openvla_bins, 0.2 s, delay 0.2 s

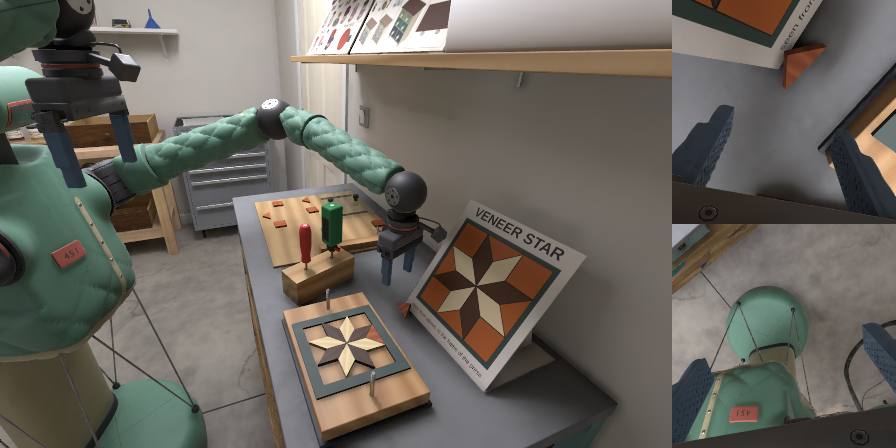R -344 -87 483, -1 89 45, -2 45 -89, 110. L 148 118 782, 0 89 45, -74 30 -60, 72. Camera 553, 0 -89 -45

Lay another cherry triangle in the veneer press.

128 128 128 128 128 128 255 129 133 127 128 104 116 166
